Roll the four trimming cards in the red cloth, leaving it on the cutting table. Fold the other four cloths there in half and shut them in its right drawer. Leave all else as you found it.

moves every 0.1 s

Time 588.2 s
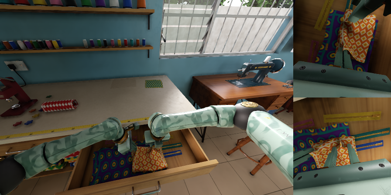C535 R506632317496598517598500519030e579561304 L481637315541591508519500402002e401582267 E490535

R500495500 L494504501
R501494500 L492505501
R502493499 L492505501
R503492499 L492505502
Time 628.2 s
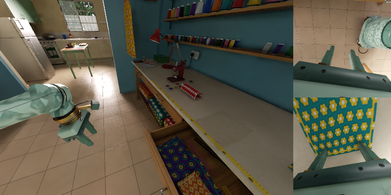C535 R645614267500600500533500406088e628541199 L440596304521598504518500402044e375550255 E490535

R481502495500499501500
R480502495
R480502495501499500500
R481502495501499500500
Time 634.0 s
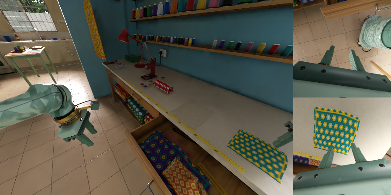C535 R622593293495600505589507455050e633535218 L440596304521598504518500402044e374550255 E490535

R488499522501496500500e504509523 B498506476
R488500522501495500500 B499506477
R489499520500495500500 B499506477
R488499520500496499500 B498506478
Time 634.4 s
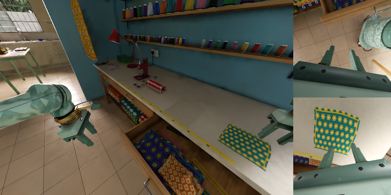C535 R617593303495600505592507461050e635538229 L440596304521598504518500402044e374550255 E490535

R488499519500496500500 B498505478
R488499518500496500500 B499505479
R489500517501496500500 B499505480
R489500516501496500500 B499505482
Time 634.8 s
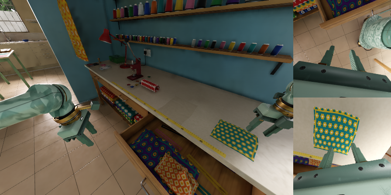C535 R612593311495600505594507466050e634540238 L440596304521598504518500402044e374550254 E490535

R489499514500496500500 B499504483
R490500513500497500500 B499504484
R491500512500498500500 B499504485
R492499510500498500500 B499503487
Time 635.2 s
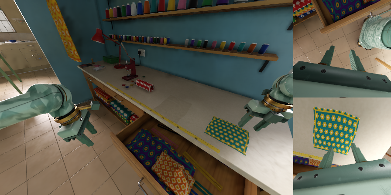C535 R608593317494600505595507471050e633543246 L440596304521598504518500402044e374550254 E490535

R493499509500497500500 B499503489
R494500508 B499503490
R494499506501499500500 B499502492
R495499505501499500500 B499501494
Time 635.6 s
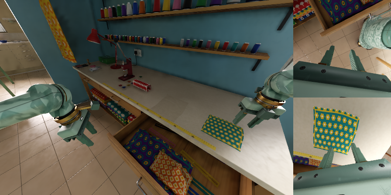C535 R605593321494600505596507474050e633544250 L440596304521598504518500402044e375550255 E490535

R498499503500499500500 B500501495
R499500502
hold
R498499501500499500500 B500500499
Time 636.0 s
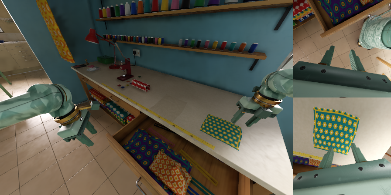C535 R604593322494600504596507475050e632545251 L440596304521598504518500402044e374550254 E490535

R498499501
R498500502 B500500497
R497500502 B500501496
R496499503500499500500 B500501495
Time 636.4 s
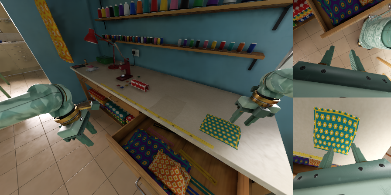C535 R603593323494600504597507476050e632545253 L440596304521598504518500402044e374550255 E490535

R495499503 B500500494
R494500504500498500500 B501500493
R494500505500498500500 B501501492
R492499505500498500500 B501501491
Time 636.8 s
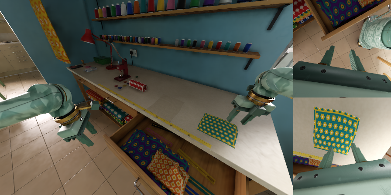C535 R601593325494600504597507478050e631546255 L440596304521598504518500402044e374550255 E490535

R491499505501498500500 B500501490
R491499506501498500500 B500501489
R490499507500498500500 B501501488
R489500508500497500500 B501501487
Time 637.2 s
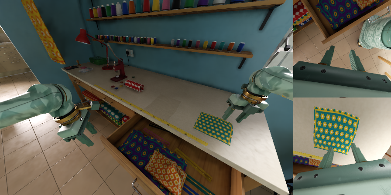C535 R596593328494600504598507481050e629548260 L440596304521598504518500402044e374550255 E490535

R488500509500497500500 B501501486
R487499508500497500500 B501501486
R486499508500497500500 B501501485
R486500509500497500500 B501501484
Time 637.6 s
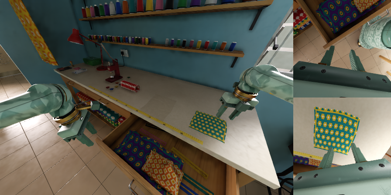C535 R591593331494600504599507485050e627549265 L440596304521598504518500402044e375550255 E490535

R485499509500497500500 B502501482
R484499509500496500500 B502501482
R483500510500496500500 B501501481
R482500510501496500500 B501502480
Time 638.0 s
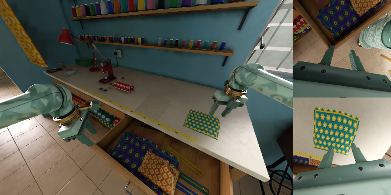C535 R584593336494600503599507491050e623551272 L440596304521598504518500402044e375550254 E490535

R481499509501496500500 B501502480
R480499509500496500500 B501502479
R480500510500496500500 B502501479
R480499510500496500500 B502501478
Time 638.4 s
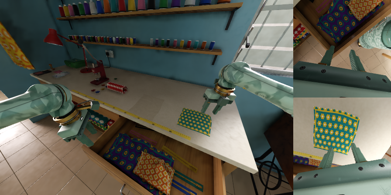C535 R576593340493600503600507496050e618552278 L440596304521598504518500402044e375550256 E490535

R479499510500495500500 B502502477
R478499509501495500500 B501502477
R477499508501495500500 B501502477
R477499508500495500500 B502502477
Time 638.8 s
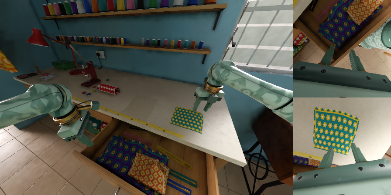C535 R567593344493600503600506504050e612553285 L440596304521598504518500402044e375550256 E490535

R476500509500495500500 B502502476
R476500509500496500500 B502501476
R476499507500496500500 B502501475
R475499507500495501500 B502502475
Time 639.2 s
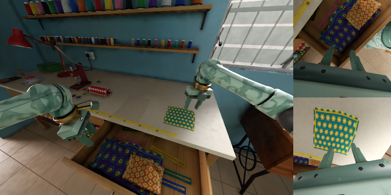C535 R555593348493600502599506511050e604554292 L440596304521598504518500402044e374550255 E490535

R475499507501495501500 B501502475
R474499506501495500500 B501502475
R475499506500495500500 B502502475
R475500506500495500500 B502502475
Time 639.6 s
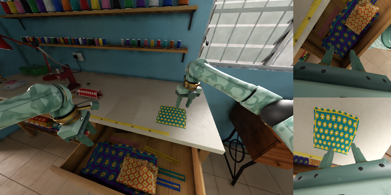C535 R545593351493600502598507518050e596554297 L440596304521598504518500402044e375550256 E490535

R475500505500495500500 B502502475
R475499504501495500500 B502502475
R474498504501495500500 B502502475
R474499503500495500500 B501502476
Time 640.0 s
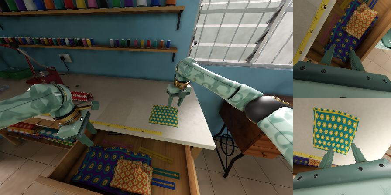C535 R534593353493600501596507526050e587554302 L440596304521598504518500402044e375550256 E490535

R475500503500495500500 B501502476
R475499502500495500500 B502501476
R476499502500496500500 B502501476
R476500502501496500500 B502502476
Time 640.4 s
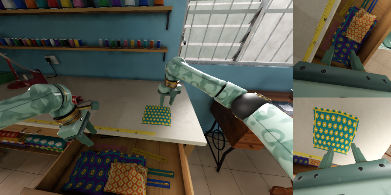C535 R522593355493600500594507533050e577553305 L440596304521598504518500402044e374550254 E490535

R476499501501495501500 B501502477
R476498500500495501500 B501502478
R478499500500496500500 B502502478
R478500500500496500500 B502501479
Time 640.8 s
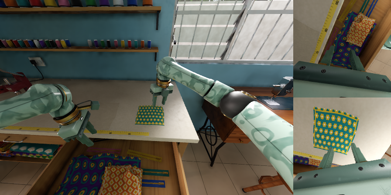C535 R511593355493600500591507540050e568553308 L440596304521598504518500402044e374550255 E490535

R478500500500496500500 B501501480
R480499498501496500500 B501502480
R480499498501496500500 B501502480
R480499499500496500500 B502501481
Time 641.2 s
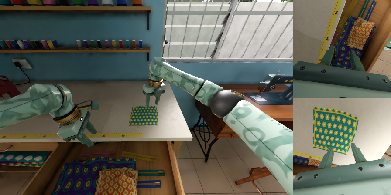C535 R502593355493600500589507545050e560552308 L440596304521598504518500402044e375550255 E490535

R481499499500497500500 B502501482
R483499498500497500500 B501501483
R483499497500497500500 B501501484
R484499497501497500500 B501501484
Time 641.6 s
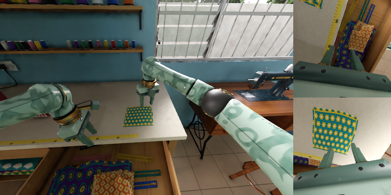C535 R494593354493600499587507550050e552551308 L440596304521598504518500402044e375550255 E490535

R485500498501497500500 B501501485
R486500498500497500500 B501501486
R487499498500497501500 B501501487
R488499498500497501500 B501501488
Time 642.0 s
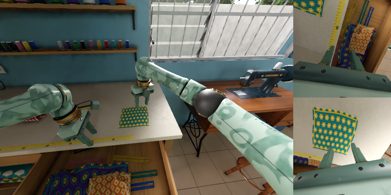C535 R488593354493600499584507554050e546551308 L440596304521598504518500402044e375550255 E490535

R489499498500498500500 B501501489
R489499497500498500500 B500501490
R491500497 B500501491
R492499498501499500500 B501501492
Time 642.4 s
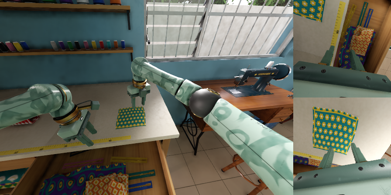C535 R483593353492600498583507556050e542551307 L440596304521598504518500402044e375550255 E490535

R493499499501499500500 B501501493
R494500499500498500500 B500500494
R496499498 B500500496
R497498498 B500500497
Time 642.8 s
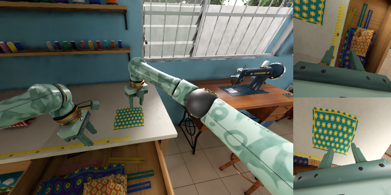C535 R481593352493600499581507558050e539550306 L440596304521598504518500402044e374550255 E490535

B500500497
R498500499
hold
hold
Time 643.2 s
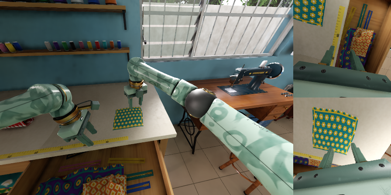C535 R480593352493600499581507558050e538550306 L440596304521598504518500402044e374550254 E490535

R500501500501493500500 L502500513500500501500
R501503500501486501497 L504501527500500502500
R501505501501483501500 L506501533499499503500
R501504501502483501500 L506501532
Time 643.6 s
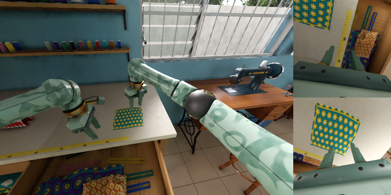C535 R480594352492600499573507568047e538552306 L441597312519598503518500402044e380550261 E490535

R501503500502483501500 L505501532500500502500
R501503500502483501500 L505501532500500503500
R501504501501483501500 L505501532500499503500
R501504501501483501500 L505501531501499502500
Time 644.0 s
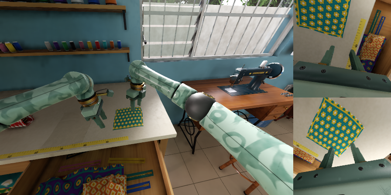C535 R480596353491600499552506585047e539554306 L444597326515599502519499402044e390550270 E490535

R501504500502483501500 L505501530501499502500
R501504500502483501497 L506502528500499502500
R501504500502483501497 L507505522500500502500
R501504500501483501500 L508508516501500501500
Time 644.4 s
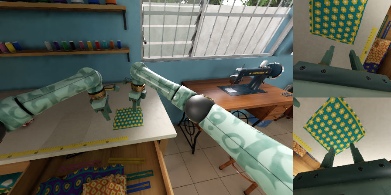C535 R480599353489599498525504597044e539556306 L446599339512599501520499402044e401550277 E490535

R501504501501484501500 L508509511
R500504500502484501500 L508508509
R500506500502485501500 L509509508
R500509500502487500500 L510509508
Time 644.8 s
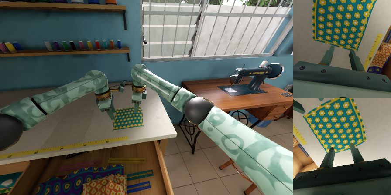C535 R481601354488599498501502600044e539558306 L450603344512599502520500402044e407552280 E490535

R499511499501489500500 L509509508
R498513499501490500500 L508509508
R498514499501491500500 L509509508
R499514499501491501500 L509509507
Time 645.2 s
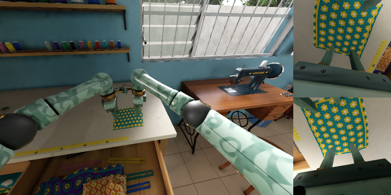C535 R480607353488599497485501599044e538561305 L454608348512599502520500402044e413554282 E490535

R500508500 L505505504
hold
hold
hold
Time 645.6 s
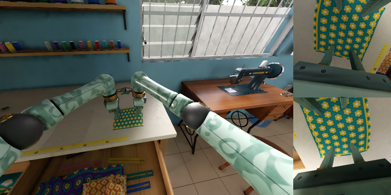C535 R480609354488599497481500598044e538562304 L455609349512599502520500402044e415555283 E490535

R500503500501500499500 L500503500
R500507500 L501507501
R499508500 L501509501
R500507500 L501507501
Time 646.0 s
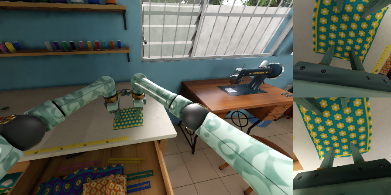C535 R480611354489599498481500598044e537563304 L455611349512599502520500402044e416557283 E490535

R500504500 L501504500
hold
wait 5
L501499499
hold
